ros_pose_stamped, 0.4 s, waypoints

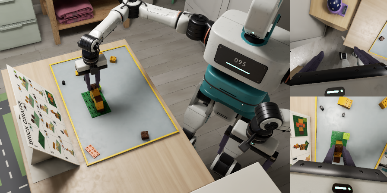R 423 -527 111, 1 0 -100, -88 48 -1, 31. L 474 180 285, 0 0 -100, 0 -100 0, 128. Base. Camera 1082 163 1193, -54 -33 -77, -58 81 6
right_pose: {position: {x: 0.4229, y: -0.5268, z: 0.1112}, orientation: {x: -0.511, y: 0.859, z: -0.003, w: 0.002}}
right_gripper: {position: 0.0306}
left_pose: {position: {x: 0.4743, y: 0.1804, z: 0.2848}, orientation: {x: 1.000, y: 0.001, z: 0.000, w: 0.001}}
left_gripper: {position: 0.1280}
base: {forward: 0.0000, left: 0.0000, turn_left: 0.000}

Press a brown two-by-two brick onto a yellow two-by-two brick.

right_pose: {position: {x: 0.4230, y: -0.5268, z: 0.0955}, orientation: {x: -0.511, y: 0.859, z: -0.003, w: 0.002}}
right_gripper: {position: 0.0196}
left_pose: {position: {x: 0.4747, y: 0.1801, z: 0.2845}, orientation: {x: 1.000, y: 0.001, z: 0.000, w: 0.000}}
